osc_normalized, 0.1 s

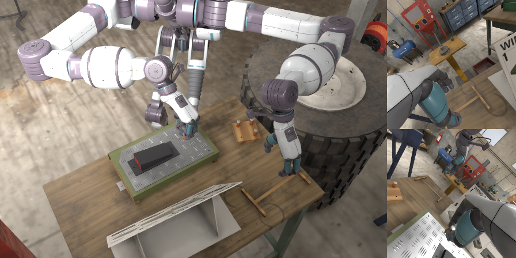R 641 186 180, 17 -2 -99, 58 81 8, 0, tips 21 43 152, 24 71 154, 9 56 79. L 706 506 205, -13 -12 -98, -72 -67 17, 68, tips 22 -13 153, 33 -102 155, 9 -102 154. Base. Camera 1430 373 1255, -60 -12 -79, -19 98 0

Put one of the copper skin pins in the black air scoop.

[0.083, -0.115, 0.035, 0.003, -0.003, -0.045, 1.00, 0.000, 0.000, 0.000, 0.000, 0.000, 0.000, 0.000, 0.000, 0.000, 0.000, 0.000, 0.000, 0.000, 0.000, 0.000, -0.15, 0.000, 0.000, 0.000, 0.000, 0.000, 0.000, 0.000, 0.000, 0.000, 0.000, 0.000, 0.000]
